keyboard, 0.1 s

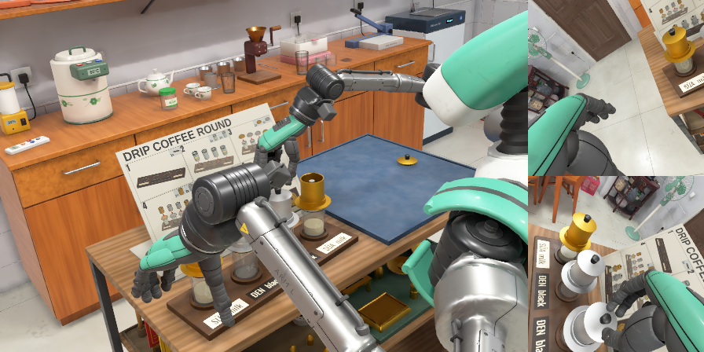R -4 490 993, 0 100 0, -99 0 -12, 20, tips 15 29 125, 24 64 125, 6 64 125, -10 41 66, -22 40 59. L -125 442 557, 0 100 0, 80 0 -61, 96, tips 15 12 123, 21 -106 124, 4 -106 125, -13 -107 122, -28 -104 102. Base. Camera 685, -3 43 90, 100 7 0

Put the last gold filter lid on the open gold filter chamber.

R> d15 r5 w11 thumb 0 -1 -1 index 0 2 0 middle 0 1 0
